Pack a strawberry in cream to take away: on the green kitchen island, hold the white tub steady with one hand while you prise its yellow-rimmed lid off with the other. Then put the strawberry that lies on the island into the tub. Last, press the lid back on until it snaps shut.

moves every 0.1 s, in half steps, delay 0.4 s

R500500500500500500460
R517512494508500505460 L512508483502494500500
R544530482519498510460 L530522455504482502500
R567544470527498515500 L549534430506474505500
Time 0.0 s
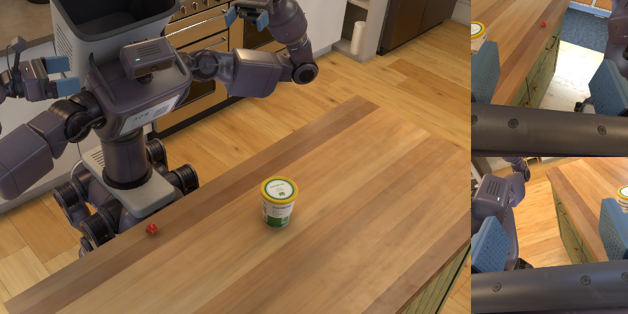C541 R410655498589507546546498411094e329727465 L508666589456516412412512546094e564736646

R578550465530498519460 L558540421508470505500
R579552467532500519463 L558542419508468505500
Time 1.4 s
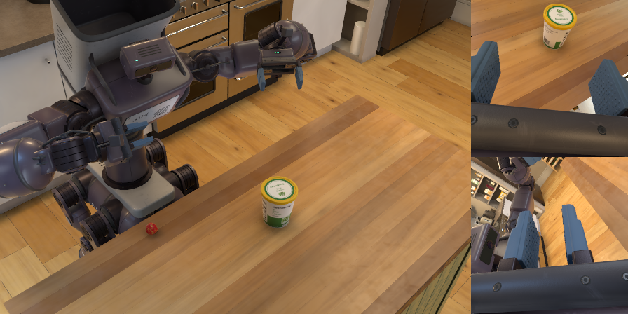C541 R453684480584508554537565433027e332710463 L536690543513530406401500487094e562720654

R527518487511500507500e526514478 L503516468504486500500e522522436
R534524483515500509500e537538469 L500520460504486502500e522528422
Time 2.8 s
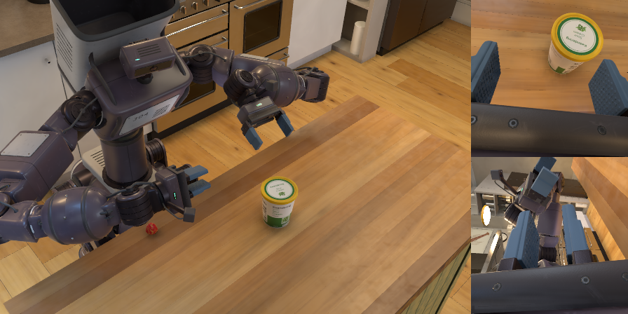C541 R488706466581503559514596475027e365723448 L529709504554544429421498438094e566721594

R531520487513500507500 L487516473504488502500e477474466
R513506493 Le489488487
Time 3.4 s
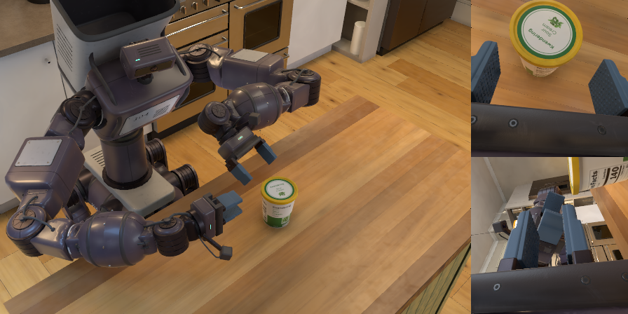C541 R506718459580500560500600500027e384731446 L521718486568550447438500421094e554706568

hold
R500498502500500500500
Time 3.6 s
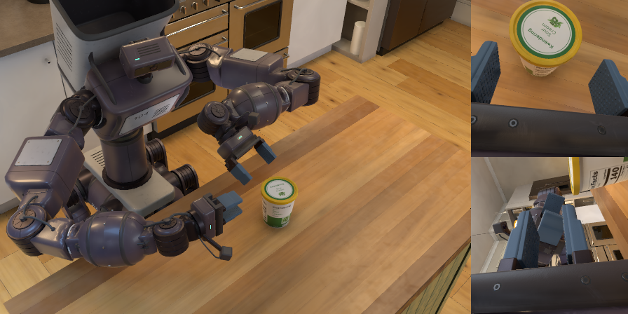C541 R505717459580500560500600500027e384731446 L521717487568550447438500421094e554706568

R500500500 L500500498
hold
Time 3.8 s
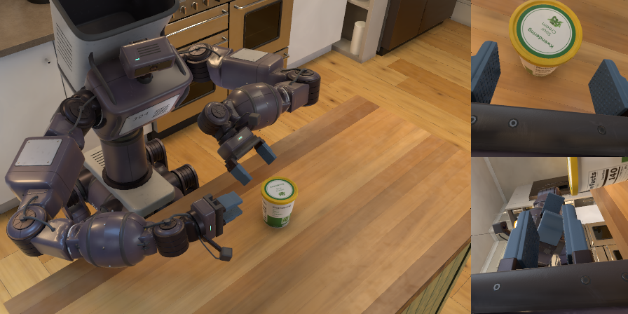C541 R506718458580500560500600500027e384731446 L521718487568550447438500421094e554706568

hold
hold
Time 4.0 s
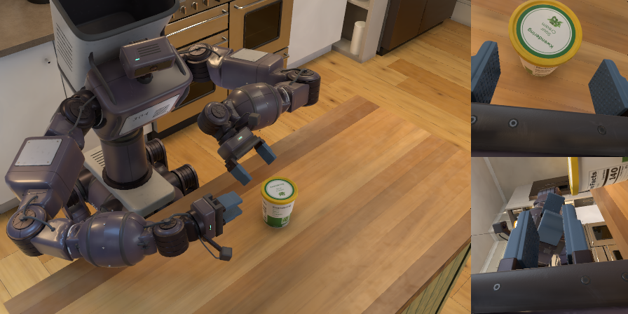C541 R506718459580500560500600500027e384731446 L521718487568550446438500421094e554706568

R513510509 L502532502495500493500e503492506
R526520519 L504566502489500485500e505486509
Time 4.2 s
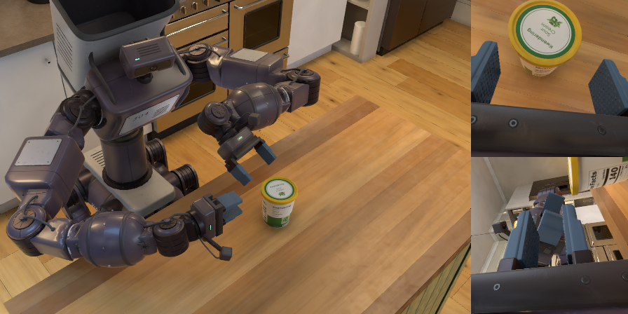C541 R506718459580500560500600500027e384731446 L521718486568550446438500421094e554706568

R536528524 L510588503486500481500e502482504
R534524523 L512586499484500480500e494476495
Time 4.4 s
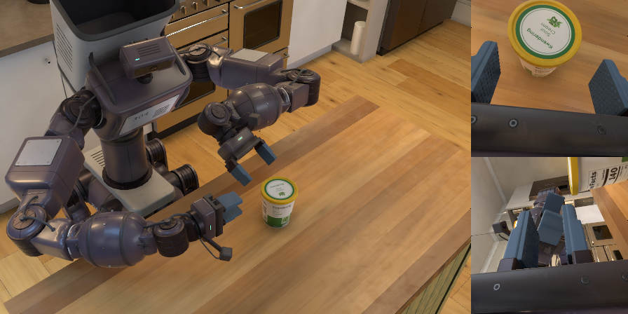C541 R506718459580500560500600500027e384731446 L521718486568550446438500421094e554706568

R530516525 L519568492485500485500e489472491
R528510523 L528548483491500489500e489472491
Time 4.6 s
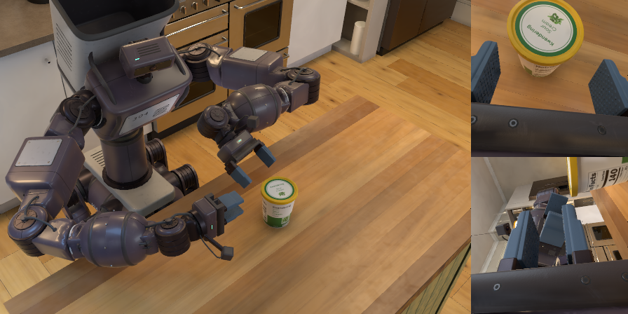C541 R507719460580500560500600500027e385732446 L521722487570546445438500421094e554706569

R528508519 L539530474495500493500e494484495
R528508519 L543518468496500496500
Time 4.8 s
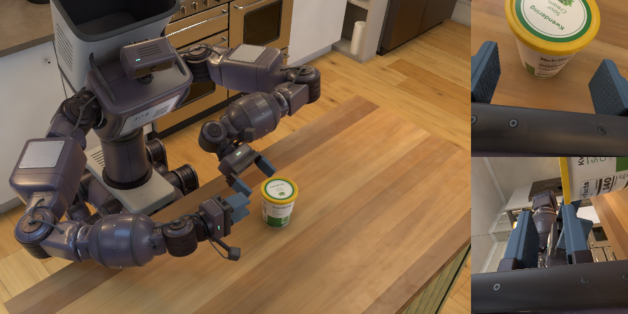C541 R511722462580500560500600500027e388734446 L522732486573537443438500421094e554704569

R524504518 L541508468
R519500516 L533504475498500498500
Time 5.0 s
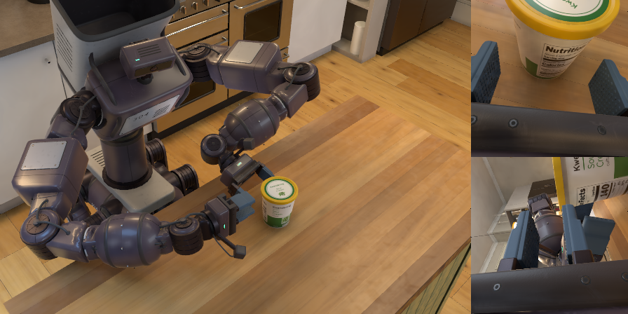C541 R514723465580500560500600500027e391735446 L524738485575530441438500421094e553701568

R509498509 L517500486
R504500502
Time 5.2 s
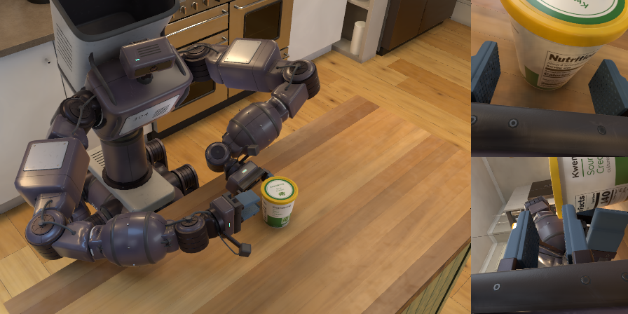C541 R517724467580500560500600500027e394736447 L528741482576527440438500421094e552699567

hold
L500500500500500500494
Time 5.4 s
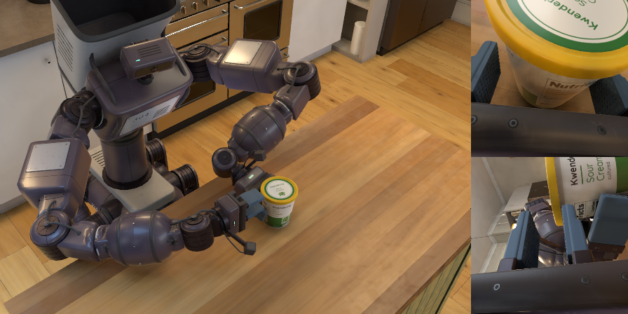C541 R520725469580500560500600500027e396736447 L533742479576527440438500421094e553700567

hold
hold
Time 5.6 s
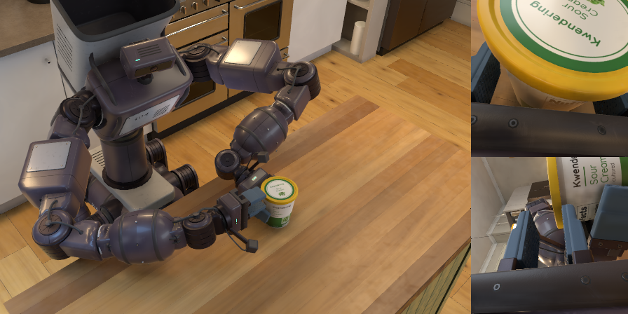C541 R520725470580500560500600500027e398736447 L534742478576526440438500421094e553701568

hold
hold
L500500500500500500494
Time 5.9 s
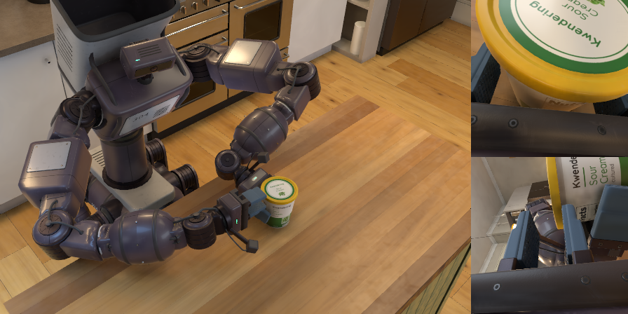C541 R521725470580500560500600500027e398736447 L534742478576526440438500421094e553701568

hold
L500500502500500500494
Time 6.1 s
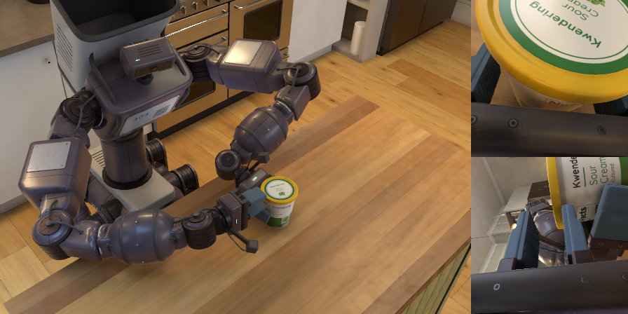C541 R520725470580500560500600500027e398736447 L534742478576526440438500421092e553701568

hold
hold
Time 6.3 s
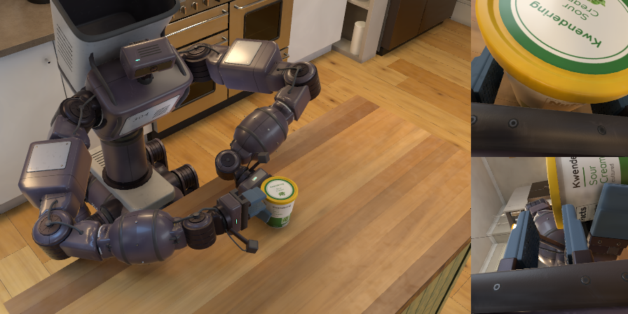C541 R520725470580500560500600500027e398736447 L534742478576526440438500422083e553701568

L500500500500500500494
L500500500500500500494
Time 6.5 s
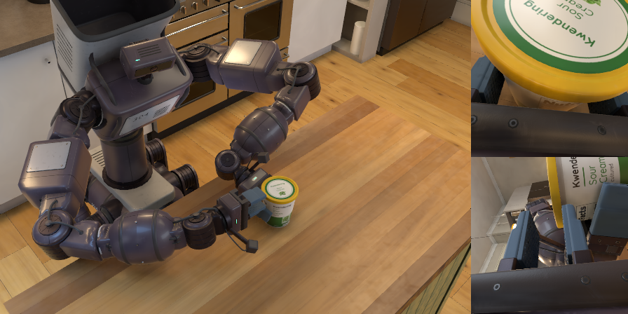C541 R520725470580500560500600500027e398736447 L534742478576526440438500421081e553701568

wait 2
R500502500
R500508500
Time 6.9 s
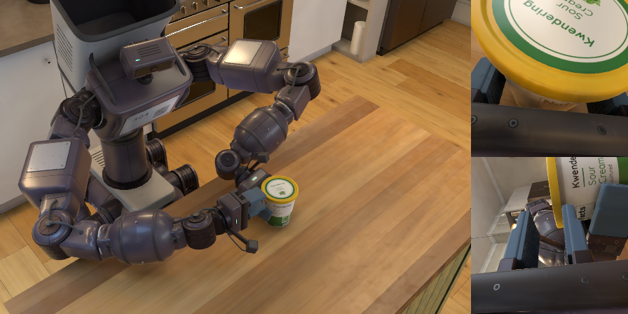C541 R520725470580500560500600500027e398736447 L534742478576526440438500422079e553701568

R502512500
R502512500
R504508502
R506504505
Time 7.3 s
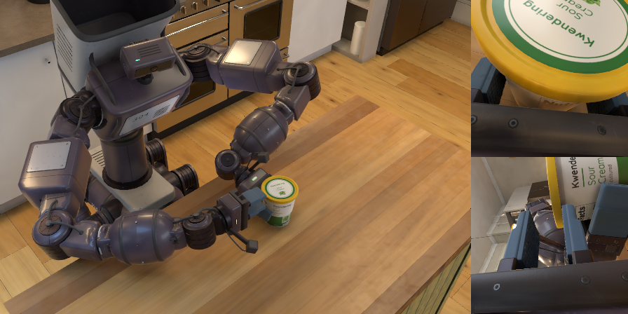C541 R520725470580500560500600500027e398736447 L534742478576526440438500422079e553701568

R507500507
R509498507
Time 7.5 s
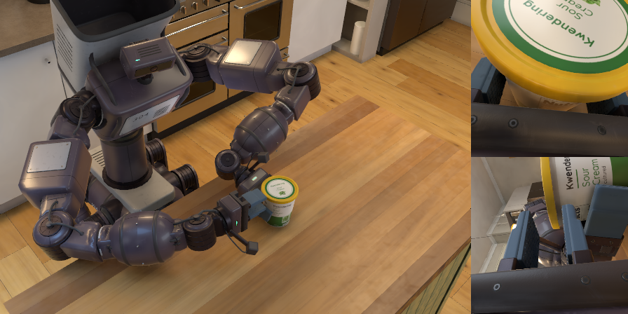C541 R521726470580500560500600500027e398737447 L534742478576526440438500422079e553701568

R509500507
R509500507
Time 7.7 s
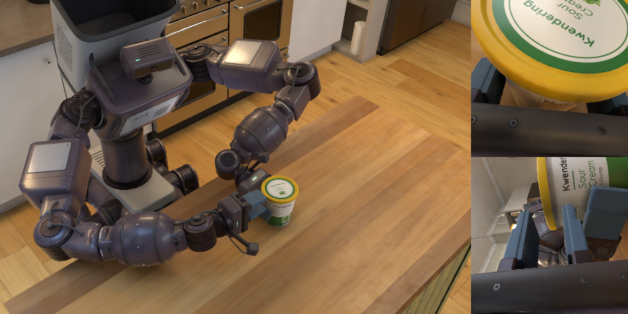C541 R521727470580500560500600500027e398737447 L534742478576526440438500422079e553701568

R508500505
R508500505
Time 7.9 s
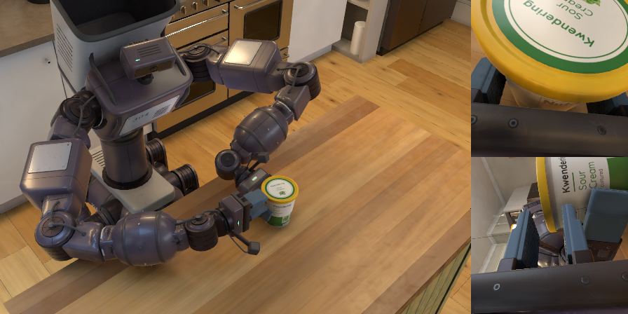C541 R522727471580500560500600500027e399738447 L534742478576526440438500422079e553701568

R509500507
R509500507
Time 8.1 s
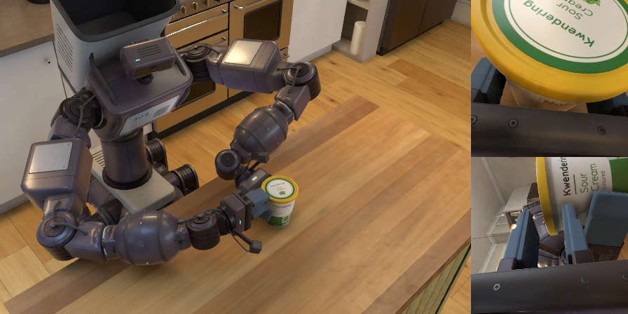C541 R523727471580500560500600500027e400737447 L534742478576526440438500422079e553701568

R509500507
R498500500 L498500500500500500504
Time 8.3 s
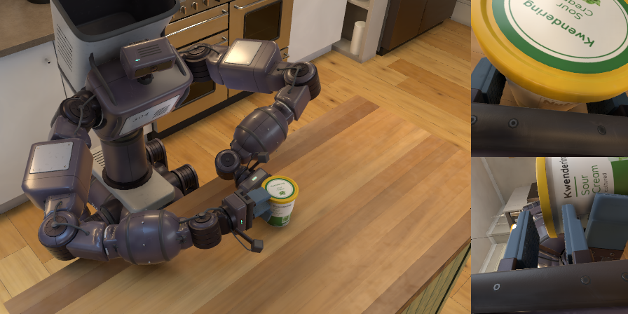C541 R524727472580500560500600500027e401737448 L534742478576526440438500422079e553701568

hold
hold
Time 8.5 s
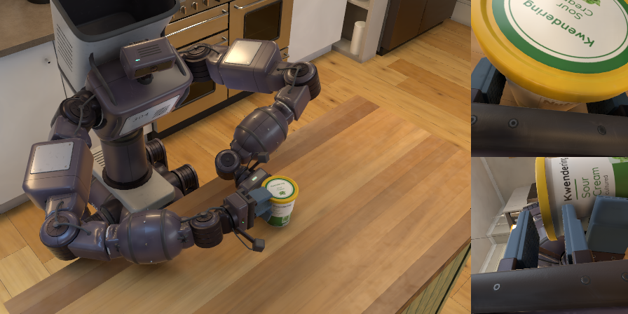C541 R525727473580500560500600500027e402737448 L534742478576526440438500421079e553701568

hold
hold
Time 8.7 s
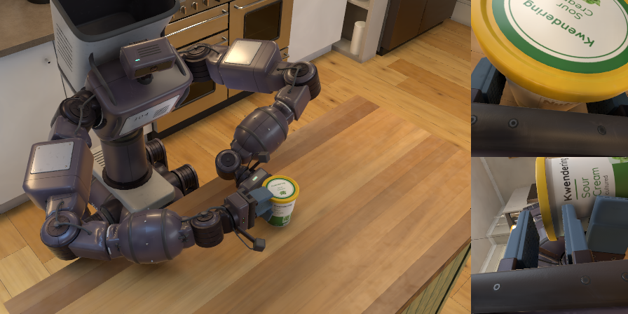C541 R525727473580500560500600500027e402737448 L535742478576526441439499421079e553701568

hold
hold
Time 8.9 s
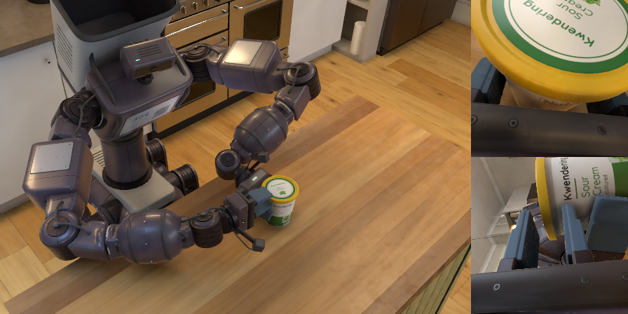C541 R524727473580500560500600500027e402737448 L534742478576526440438500421079e553701568

R498500498500500500479
hold
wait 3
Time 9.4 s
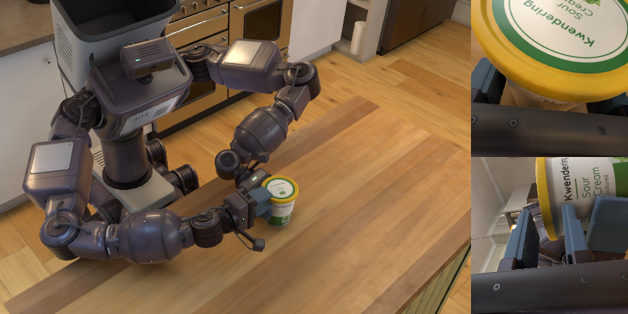C541 R524727473580500560500600500027e402737448 L534742478576526440438500421079e553701568

R500502500
hold
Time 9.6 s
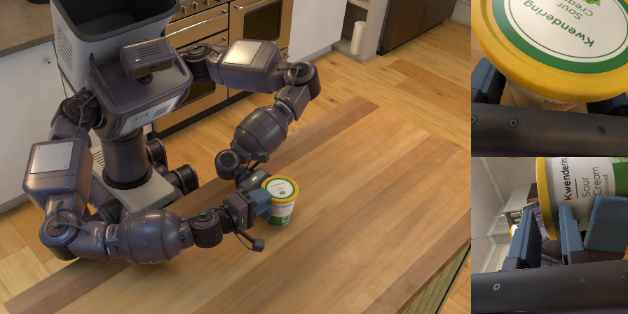C541 R524727472580500560500600500014e401737448 L534742478576526440438500421079e553701568

R500498500
R500494500
R500490500
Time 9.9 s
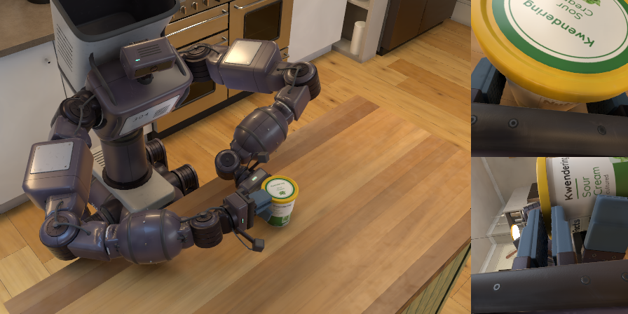C541 R524727472580500560500600500009e401737448 L534742478576526440438500421079e553701568

R498486500
R498482500
R500484500
hold
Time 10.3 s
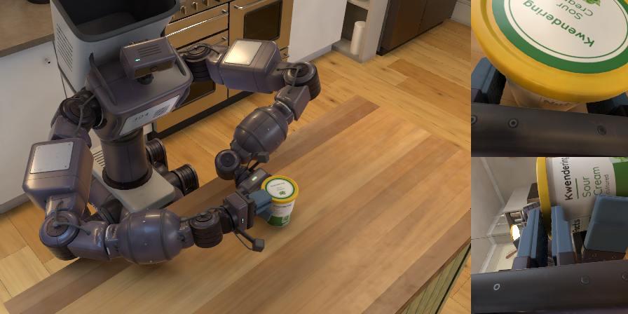C541 R524727472580500560500600500009e401737448 L534742478576526440438500421079e553701568

R500500500
hold
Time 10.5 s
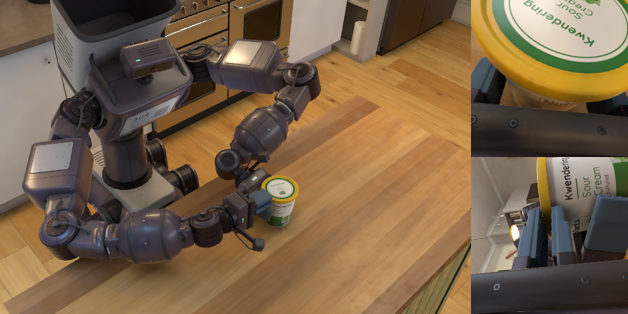C541 R524726472580501560500600499009e401736447 L534742478576526440438499421079e553701568

hold
R490486483 L500500500500500500515
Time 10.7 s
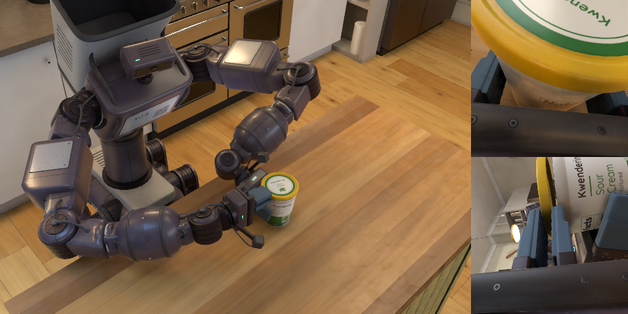C541 R524724472580500560500600499009e401735447 L534742478576526440438500421079e553701568

R478474462
R474478437
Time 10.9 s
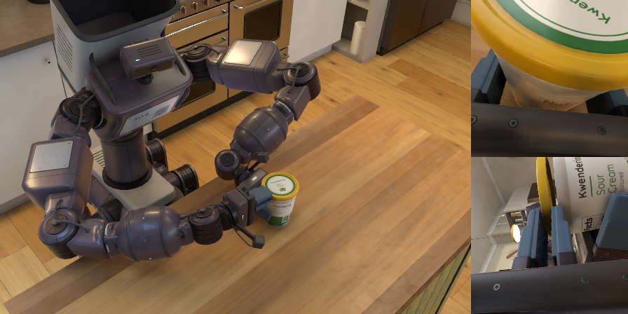C541 R524724472580500560500600500009e401735447 L534742478576526440438500421079e553701568

R475492423 L498498502
R476500413 L478496518502500502500
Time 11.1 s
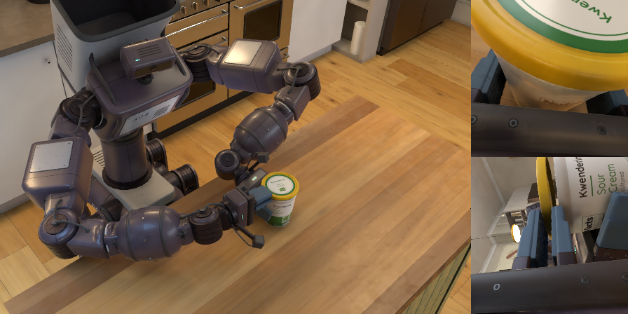C541 R524724472580500560500600500009e401735447 L534742478576526440438500421079e553701568

R476498413 L455490534504502504500
R478496416 L436480538505504507500e490472495
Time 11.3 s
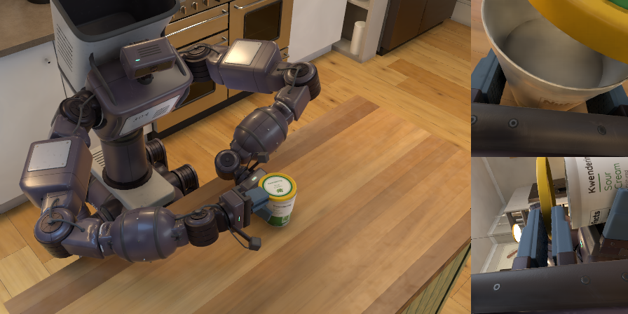C541 R521720467580500560500600499009e399734447 L534742478576526440438500421079e553701568

R480496420 L427472531507510507460e479446488
R480500432 L413460508512520505460e471440483
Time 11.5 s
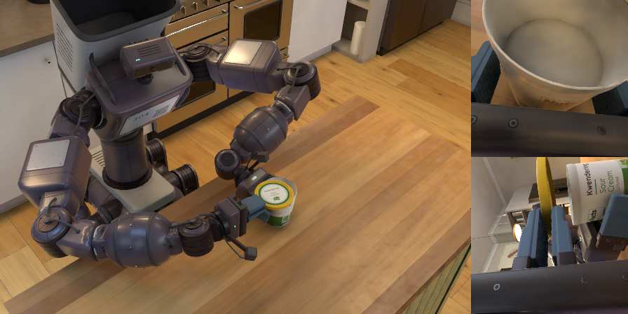C541 R519720458580500560500600500009e398733447 L534742479576526441438500421094e553701568

R487502451 L405450487514528505460e472450481
R495498473 L402444475511534507500e470458481
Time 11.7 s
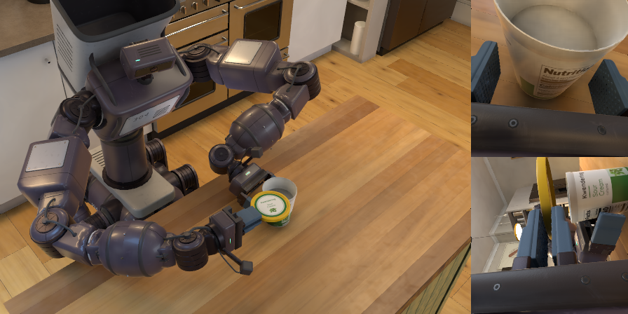C541 R516720449580500560500600500009e397733446 L528740483575528440438500422094e553700568

L400448474511536507461e472464481
L398458472513536507500e470472477
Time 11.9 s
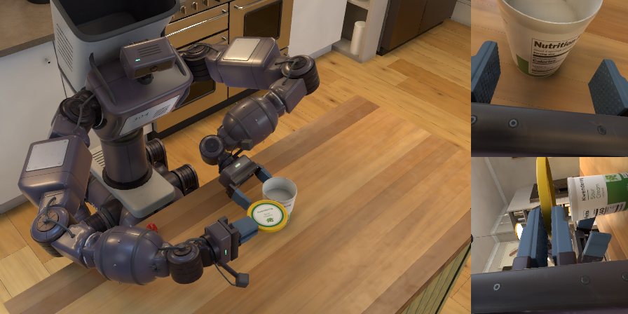C541 R514720441580500560500600500009e398732446 L520737485571532438434500425094e551695567

L396472472514536505500e467480471
L396492472511538507500e467492467
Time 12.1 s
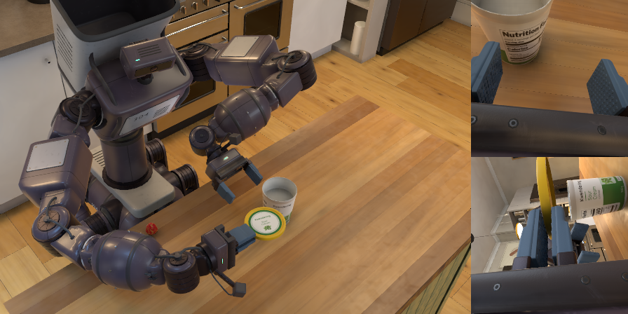C541 R513719436580500560500600500009e399732446 L509731483563537432426503433083e548690565

L394508474511538507500e465502463
L396528474513536507500e462516456
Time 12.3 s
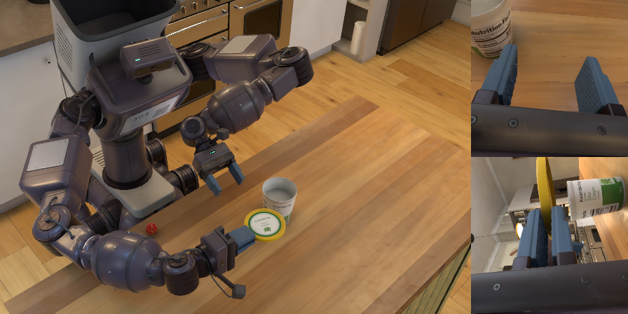C541 R513720436580500560500600500009e399732447 L499726480553541426418503443055e545686563

L396540474513536507500e462524454
L402550479511534507500e464532456
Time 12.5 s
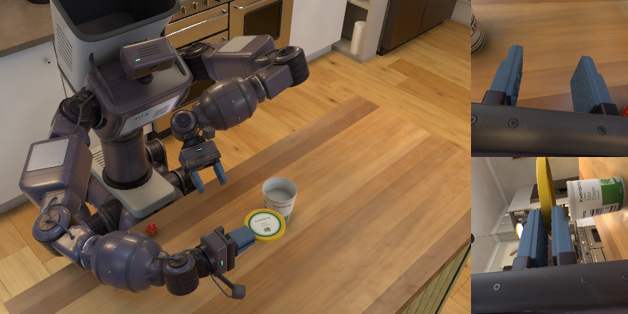C541 R513720436580500560500600500009e399732446 L488723477542546422411504455051e541683559

L412550479510532505500e466532461
L429538483508526505500
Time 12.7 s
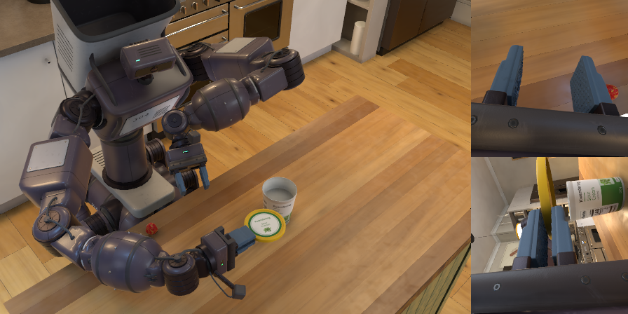C541 R513720436580500560500600500009e399732446 L476725474530551419405503467051e538683555

L449528489506518503500
L474516494504508502500
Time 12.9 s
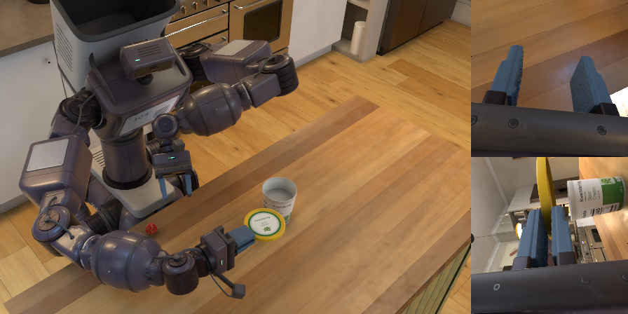C541 R513720436580500560500600500009e399732446 L465730472518555419402502480051e533686551

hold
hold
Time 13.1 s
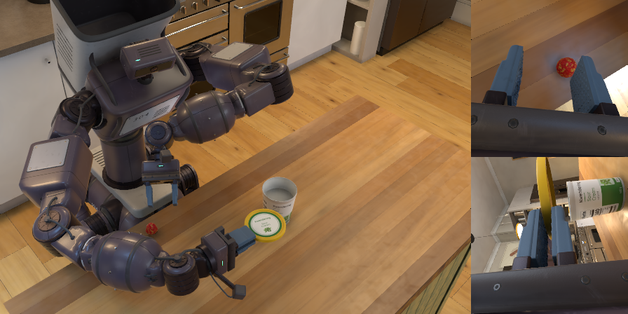C541 R513720436580500560500600500009e399732446 L456735469508558419400501491051e529689546

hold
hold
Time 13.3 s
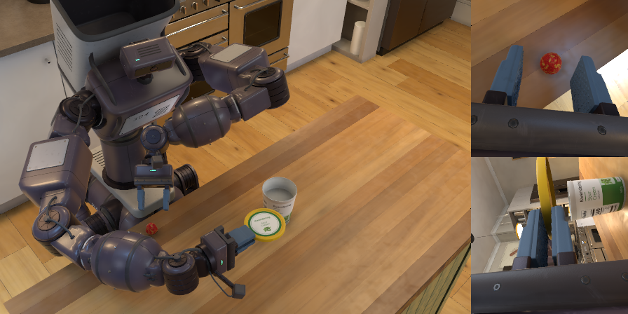C541 R513720436580500560500600500009e399732446 L452737468503560420400500496051e527691544

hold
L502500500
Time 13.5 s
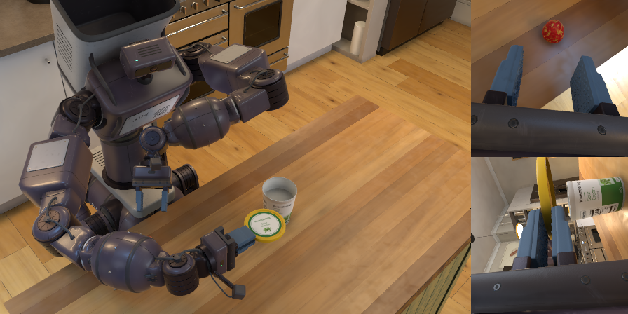C541 R513720436580500560500600500009e399732446 L451738468503560420400500497051e526692543

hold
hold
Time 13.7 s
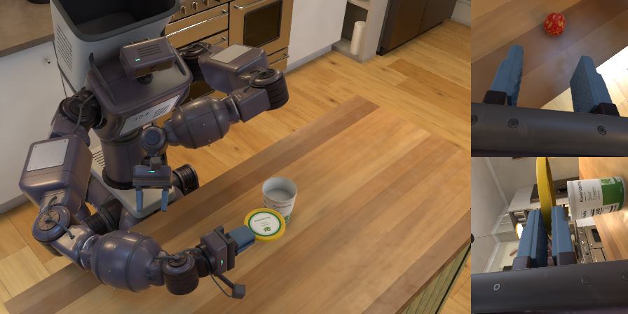C541 R513719436580500560500600500009e399732446 L451738468503560420400500497051e527692543

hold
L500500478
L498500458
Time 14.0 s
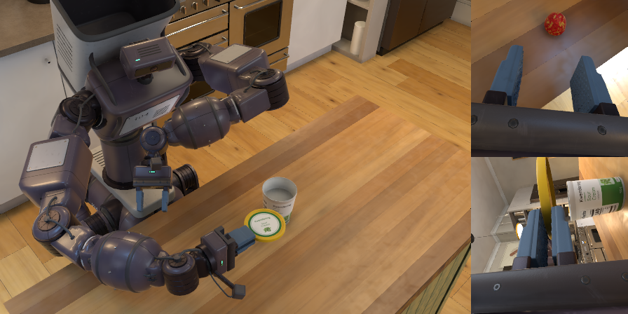C541 R513720436580500560500600500009e399732446 L451738468503560420400500496051e527692543

L495500445e477504484
L495500447e477502484
L498498456e481502488
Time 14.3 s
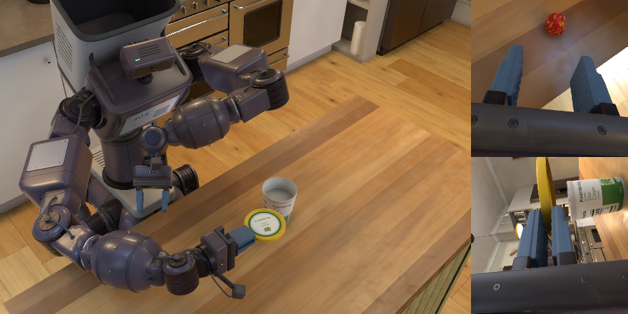C541 R513720436580500560500600500009e399732446 L452738468503560420400500496051e527692543

L499500468
hold
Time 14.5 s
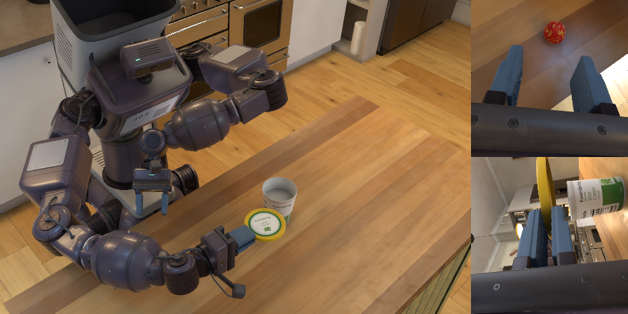C541 R513720436580500560500600500009e399732446 L451738464503560420400500496051e525693542

L498502496
hold
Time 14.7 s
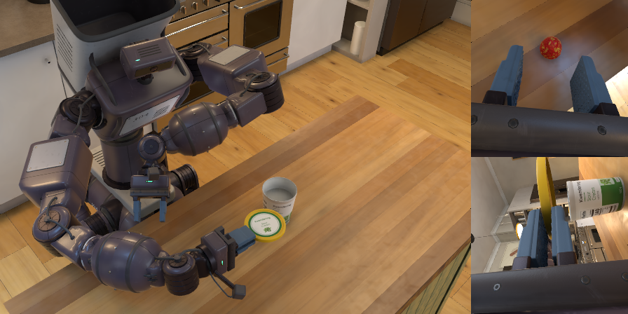C541 R513720436580500560500600500009e399732446 L451738458503560420400500496051e522693540

hold
hold
